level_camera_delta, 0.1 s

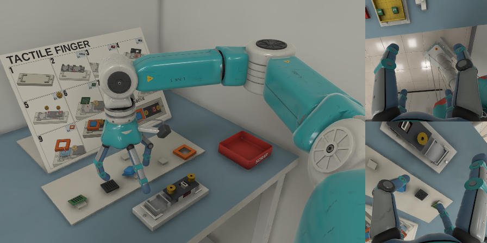R -106 451 551, 2 100 -3, -83 0 -56, 77, tips 0 -50 123, 96 0 108, 0 41 123, -96 0 108. L -194 276 114, 0 100 0, 14 0 99, 126, tips 0 73 123, 73 0 123, 0 -73 123, -73 0 123. Camera 536, 2 51 86, 100 -4 0

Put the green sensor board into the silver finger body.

R449501489500487500483t500508500i500500500m500488500r500500500 L500500500500500500500
